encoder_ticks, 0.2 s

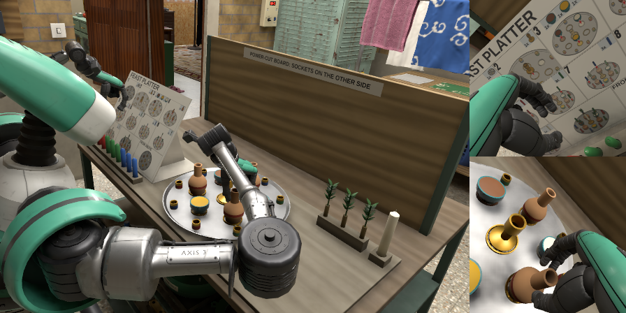R joints 110 47 -82 118 -115 82 -118, 528 -88 104, 1 -3 -100, 99 17 1, 35, tips 15 21 124, 24 71 125, 6 72 126, -10 39 64, -21 39 58. L joints 96 102 -54 110 94 -79 11, 444 469 195, 0 1 -100, -100 -2 0, 27, tips 15 -26 125, 24 -68 126, 6 -68 125, -10 -40 66, -21 -39 60. Torso joints 154. Base. Camera -29 -672 620, 61 65 -45, 75 -65 7
3296,2580,1111,3395,739,2983,704,35,15,21,124,24,71,125,6,72,126,-10,39,64,-21,39,58,3141,3207,1433,3303,3118,1146,2176,27,15,-26,125,24,-68,126,6,-68,125,-10,-40,66,-21,-39,60,154,0,0,2048

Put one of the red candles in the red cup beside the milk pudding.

3302,2578,1116,3391,748,2988,700,35,16,21,124,24,71,125,6,72,126,-10,39,65,-21,39,59,3139,3243,1396,3284,3193,1186,2040,27,15,-26,125,24,-68,126,6,-68,125,-10,-40,66,-21,-39,60,154,0,0,2048
